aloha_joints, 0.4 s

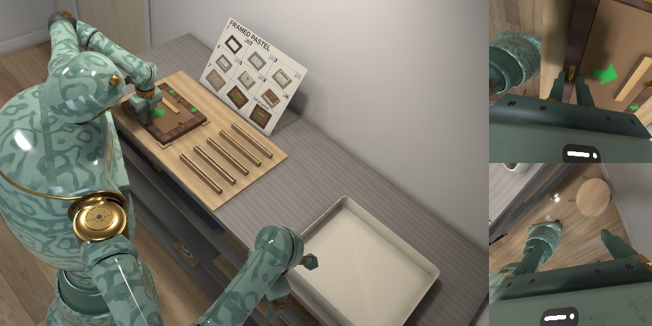R joints 95 85 -67 113 155 -142 85, 362 -438 281, 0 1 -100, 1 -100 -1, 110. L joints 98 94 -116 134 97 -85 1, 284 390 56, 0 -1 -100, 92 40 0, 22. Torso joints 345. Base. Camera 85 -730 1162, 33 56 -76, 92 -36 13
[1.703, 1.645, -2.032, 2.335, 1.686, -1.483, 0.009, 0.20, 1.666, 1.483, -1.165, 1.980, 2.712, -2.482, 1.489, 1.00, 0.345, 0.000, 0.000, 0.000]

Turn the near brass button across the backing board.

[1.690, 1.634, -2.041, 2.326, 1.664, -1.461, 0.007, 0.20, 1.666, 1.483, -1.166, 1.980, 2.712, -2.483, 1.489, 1.00, 0.345, 0.000, 0.000, 0.000]
